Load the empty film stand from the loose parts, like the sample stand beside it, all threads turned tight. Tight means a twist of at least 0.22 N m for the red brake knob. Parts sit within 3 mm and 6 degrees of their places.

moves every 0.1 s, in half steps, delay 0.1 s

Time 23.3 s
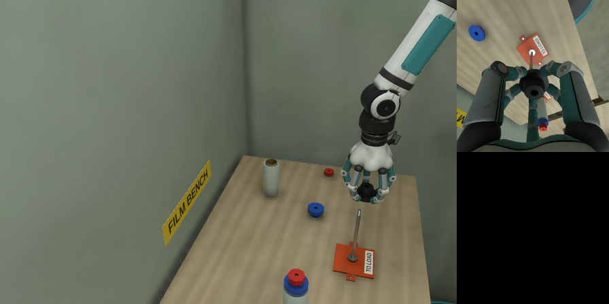C531 R576657455500600500471500404048t500470646i531490646m520527646r482526646l472492646e633510455

hold
hold
hold
hold
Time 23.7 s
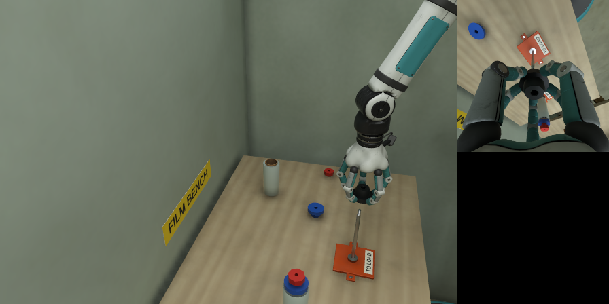C531 R576657455500600500471500404048t500470646i531490646m520527646r482526646l472492646e633509455

hold
hold
R503512503t501516493i478507490m485481490r517484490l519506491
R503528505t501513495i482505492m487485492r514487492l515505494
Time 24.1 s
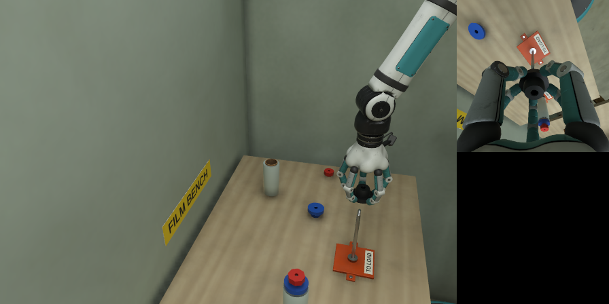C531 R576657455500600500471500404048t500470646i531490646m520527646r482526646l472492646e632510455

R500540506t500510496i485504494m489487494r512489494l511504496
R500544506t500509497i487503495m490489495r511491495l509503497
R503538505499502498500t500508497i489503496m491490495r510492496l508502497
R503530503t500506498i490503497m492492496r509493496l506502498
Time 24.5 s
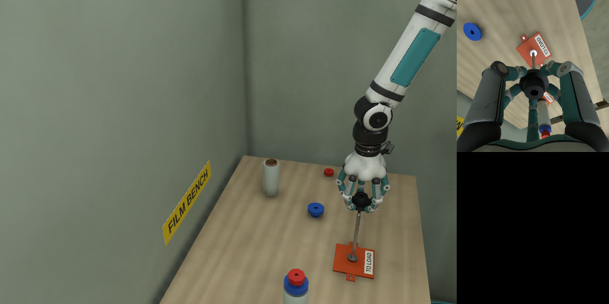C531 R576666455500600500470500404049t500470647i531490646m520527647r482527647l471492646e625515456

R504528501500500500500t500505498i492502497m493493497r507494497l504501498
R502530501i493502497m493494497r506495497
R502536501t500504499i494502498m494495498r505495498l503501499
R501542502499500502500
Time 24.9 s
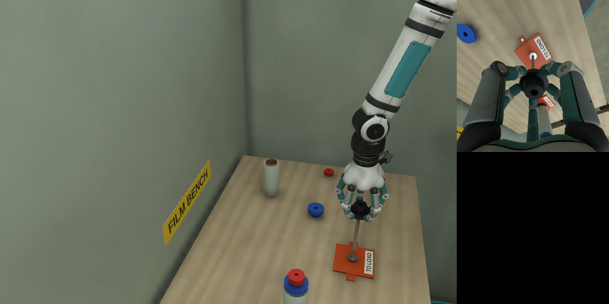C531 R576673455501600500470500405049t500469647i531490646m520528647r481527647l471491646e619519456

R503538503499500512500t500505498i492502497m494493497r506494497l504502498
R506528502500500521500i493502498m494494497r506495497l504502499
R508522502502500530500t500504498i494501498m495495498r506496498l503501499
R508522502500500535500m495494498
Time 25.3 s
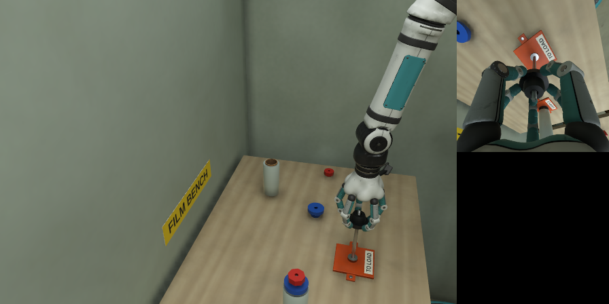C531 R576680456491600500470497405049t500469647i531490646m520528647r481527647l470491647e616522456

R508522500499500539500t500505498i492502498m494493497r508493497l506502498
R508522502499500539500t500508498i490503497m492489496r510490495l510503497
R508524502499500539500t500509497i488504496m492488495r511488494l511504495
R506524502500500537500i489503496r506493496l506502497
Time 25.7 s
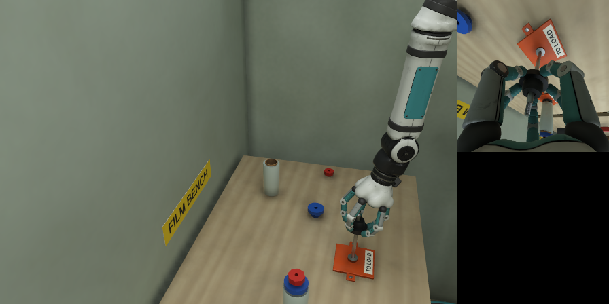C531 R577685455464593500472489405046t500469647i530491646m519528647r484525646l474492646e611527456

R503530503501500534500t500506498i493501499m496491497r504495498l502501499
R501540502501500525500t500505499i496500501m499492498r503496498l501500500
R498554501499500510500t500504499i499499502m500493499r501497499l500499500
R495566503498500499500t500503499m501494499r501498499
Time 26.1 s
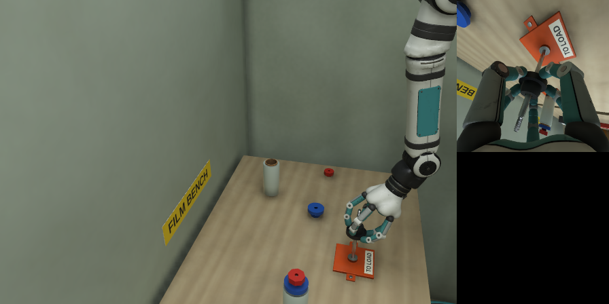C531 R578691455447585500475484404046t500470647i530491646m517527646r483525647l471492647e601539456

R495568503499500496500t500503499i498500500m501496499r500498499l500500499
R495562503t500502499i498500500r499499499
R498550501i498500499m500497499l499499500
R498538501i498500499r498499500l500499500
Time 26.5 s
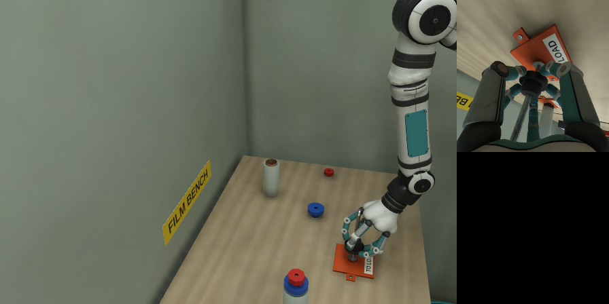C531 R578705455449586499475484405048t500469647i531490647m519527646r483526646l471492646e594552456

R498530501l501499500
R498522501t500505498i495502498m498495499r501496499l504501499
R499512502t500506498i493502498m497494498r503495498l505502498
Rt500506498m496493498r504494497l506502498
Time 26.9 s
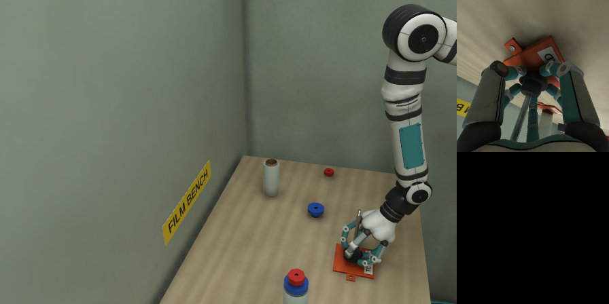C531 R578711455449586499475484405048t500469647i529491645m519527646r481525647l472491646e592557456

Rt500507497i495502499m496492497r505492496l508502497
hold
Rt500504499i497501500m498494498r504495498l505502498
R498502501t500501500i499500500m499498500r501498500l502501500
R498500501t500499500i501500500m500501500r500501500l499500500
R499498502m500501500r499501500
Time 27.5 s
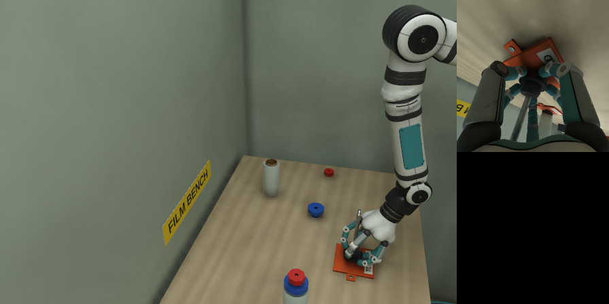C531 R578711455449586499475484405049t500469647i529491645m519528646r481526647l471491646e592556456

R501496502t500499500i501500500m501501500l499500500
R504494501t500499500i501499500r499501500l499500500
R506492502t500497500i503499500m502502500r498502500l497499500
Rt500493500i507497500m504505500r496505500l493497500
Rt500490500i512496501m506508500r495507500l490496500
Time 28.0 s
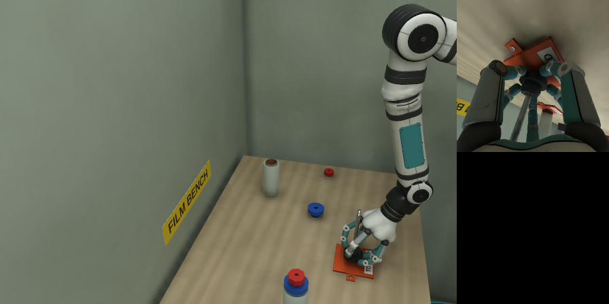C531 R578710456449586499475484405053t500466647i532490645m520529647r479528647l469490646e592556456

Rt500491500r495507500l490497500
Ri506498501m503503500
Ri506498501
R502498501t500499500i507498502l498499500
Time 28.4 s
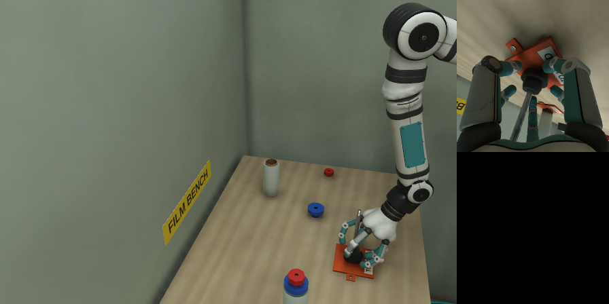C531 R578709456449586499475484405072t500456647i538488645m526536647r474535647l459487646e592555456

R502484501t500497500i511496502m502502500r498503500l497499500
R502468501t500497500i511496502l497499500
R501442502500500500500i505498500
R502422501501500498500i499501499
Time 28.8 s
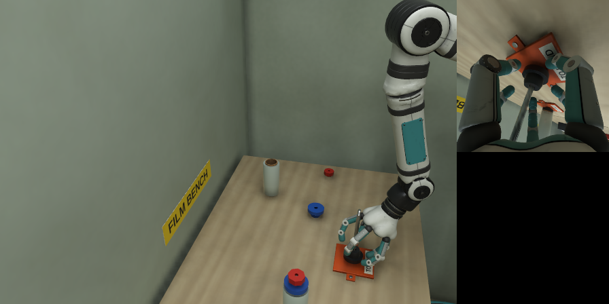C531 R578705455449586499475484405077t500454647i548484647m527537647r473537647l456486646e595548456

R502404501499500496500i497501499m500501500
R501396502500500494500i497501500
R499398504500500487500
R497404503501502482500
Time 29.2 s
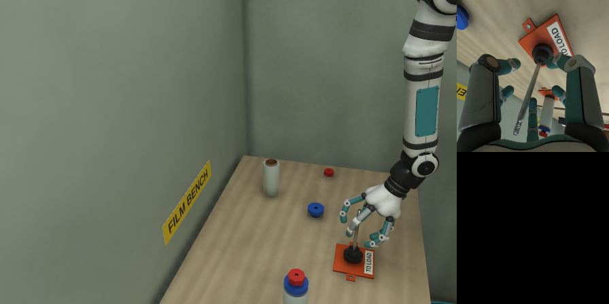C531 R579684456452588499474485405078t500453647i546485647m527538647r472538647l455486646e613524456

R492406514501504484500
R483406530498508491500
R470418552500514500500
R461434568502518509500
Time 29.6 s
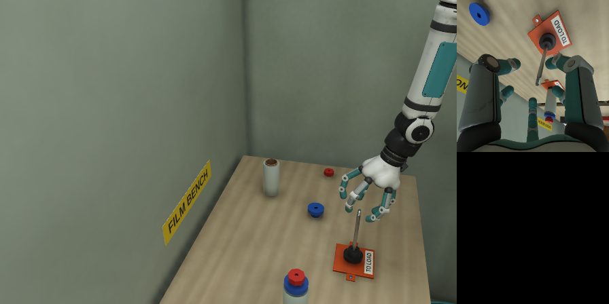C531 R576664460460592501468488406078t500453647i545485647m527538647r472538647l455486646e634509458

R454454580502520509500
R449468587501522504500
R446482591500522500500
R446492593499520498500
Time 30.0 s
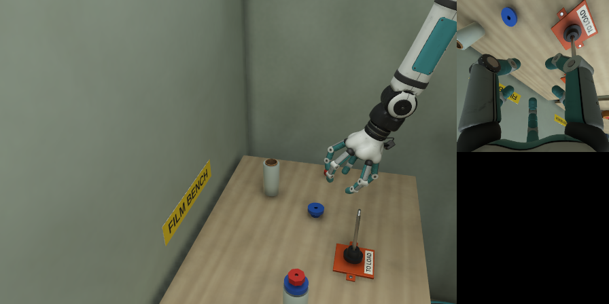C531 R566655477457590508455487412078t500453647i545485647m527538647r472538647l455486646e636508464

R448500591499518496500
R453504588499516496500
R454506587499514498500
R451510590499514498500
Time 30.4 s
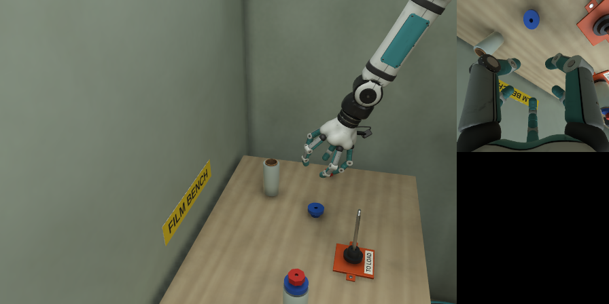C531 R554656495462592513444488418078t500453647i545485647m527538647r472538647l455486646e629513471

R450516592499514498500
R450520592499514496500
R451522590499514496500
R449524587499512498500
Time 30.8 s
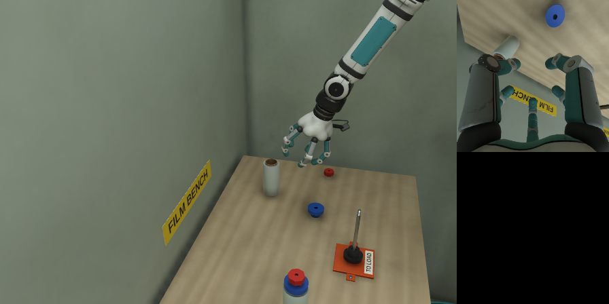C531 R543660515466593515435489425078t500453647i545485647m527538647r472538647l455486646e620522481

R449526587499510498500
R451530588501510498500
R456534581500510500500
R460536567500508500500
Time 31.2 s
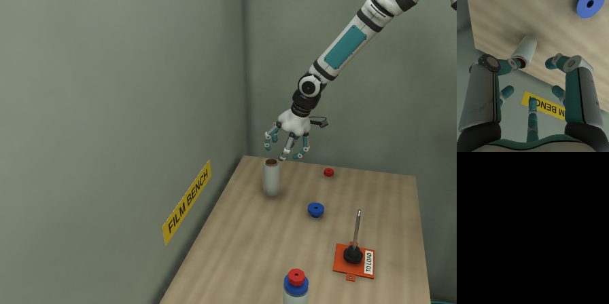C531 R532667534470594516429489430078t500453647i545485647m527538647r472538647l455486646e612535491

R471534550
R487530523500502500500
R498522506
R502510499
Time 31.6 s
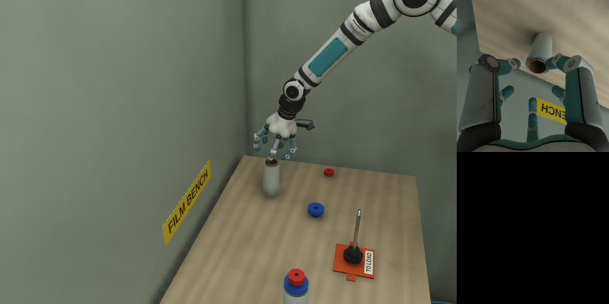C531 R527674542471594516427489432078t500453647i545485647m527538647r472538647l455486646e608544495

hold
hold
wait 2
R503496497
R502496494
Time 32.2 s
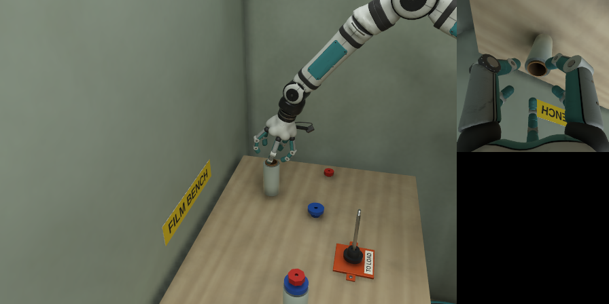C531 R527675542470594517427489432078t500453647i545485647m527538647r472538647l455486646e608544495

hold
hold
hold
R502512499
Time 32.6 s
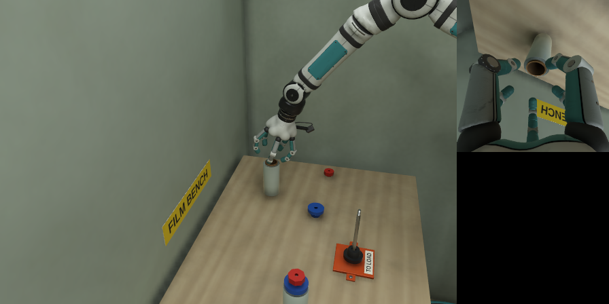C531 R527675542470594517427489432078t500453647i545485647m527538647r472538647l455486646e608544495

R502528499t500502500i498501500m499498500r501498500l501500500
R502544501t500501500m500499500r501499500
R502554501t500505499i493502499m496494499r504494499l506502499
R502554501t500501500i498500500m499499500r501499500l501500500
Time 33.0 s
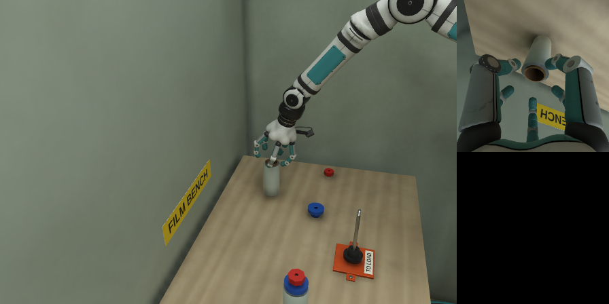C531 R527682542470594517427489432076t500454647i543486647m527537647r473537647l456486646e605550496

R502548499t500501500i498500500m499499500r501499500l501500500
R502534499502500501500t500506499i492503498m496494498r505494498l507502499
R504524499t500501500i501500500m500500501r501500500l501500500
R502510499i502500500m501501500
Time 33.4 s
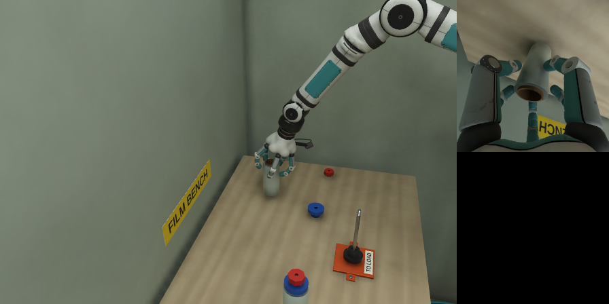C531 R527692542471594517427490432065t500459646i537488646m524533646r476532646l461487646e603556498

Rm502503501r498503501
hold
Rt500501500i499500500m499499500r501498500l501500500
Rt500505500i495501500m497496500r503495500l504502500
Rt500508500i492503500m495493500r505493500l507503500
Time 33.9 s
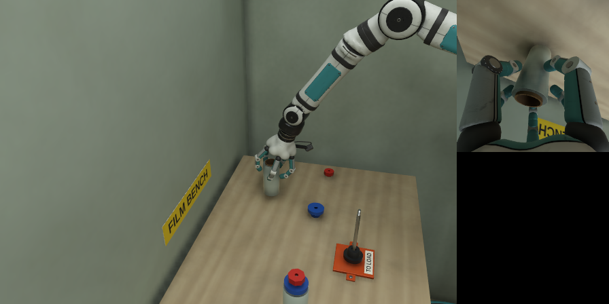C531 R527693542471594517427490432068t500458646i540487646m525534646r476534646l460487646e603556498

Rt500510500i490503500m494491500r506491500l510503500
Ri491503500m494492500r503496500l510503500
Rt500501500i499500500m500499500r501499500l500500501
Rt500505498i493502497m496494497r505492496l506502497
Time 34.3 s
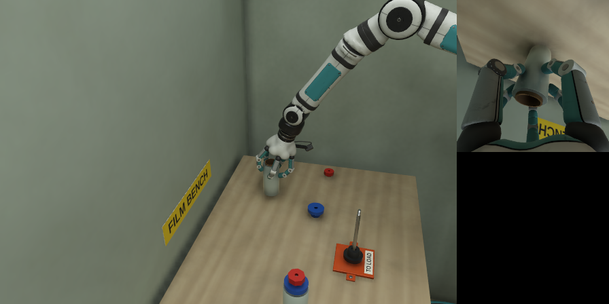C531 R527693542471594517427490432055t500465647i535489648m520528648r479529648l466489647e603556498

Rt500510496i486504494m492488494r510486493l514504494
Rt500514494i481506492m489484492r513483491l519506492
Rm489485492r512484492l517505493
hold
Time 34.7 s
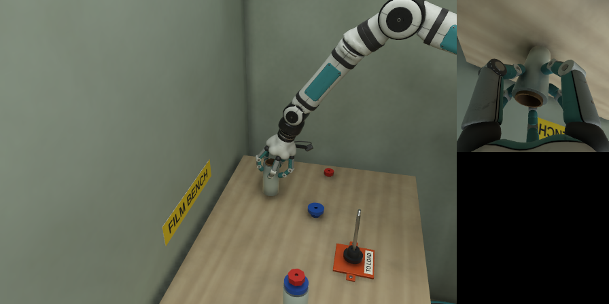C531 R527693542471594517427490432053t500465646i534489647m520527646r480528646l467490646e603556498

hold
R502482499m489486493
R506464493
R516446473500498500500
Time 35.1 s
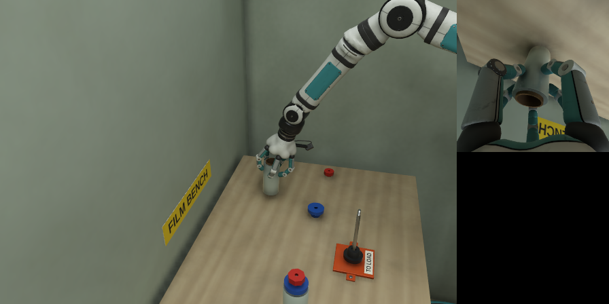C531 R527689542470594517427490432053t500465646i534489647m520527646r480528646l467489646e604554497

R532438449500494500500
R539432432500492500500
R545432424498492499500
R546434420499492498500
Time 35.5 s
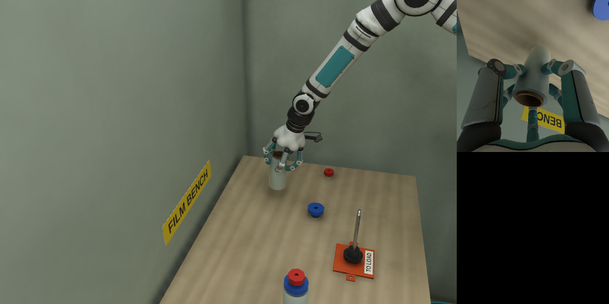C531 R534676529470594516430489429053t500465646i534489647m520527646r480528646l467489646e610537490

R547436418501490498500
R549440418500490500500
R549442418498490499500
R549442418499488498500
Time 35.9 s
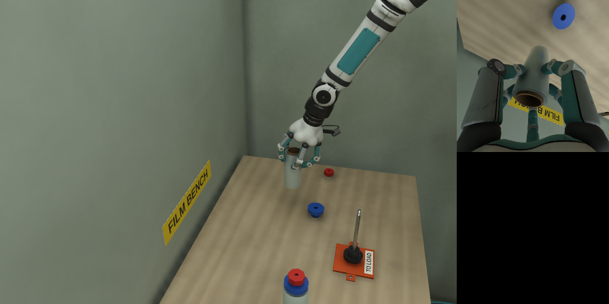C531 R544664511469594514436490424053t500465646i534489647m520527646r480528646l467489646e620522479

R549442416499486498500
R549444416499486498500
R549446416499486498500
R550448415498484499500
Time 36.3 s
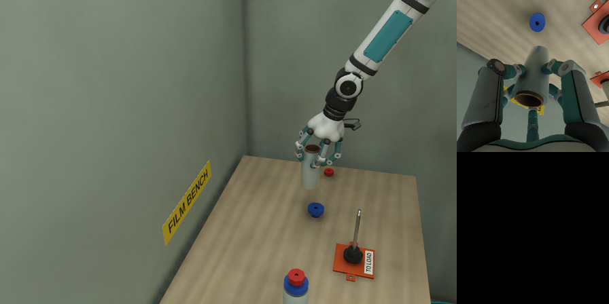C531 R555652493469594510444490418053t500465646i534489647m520527646r480528646l467489646e633511469

R550450415498482499500i481505492r511485493
R550452415499482498500
R551454413499480498500
R553458411499478498500
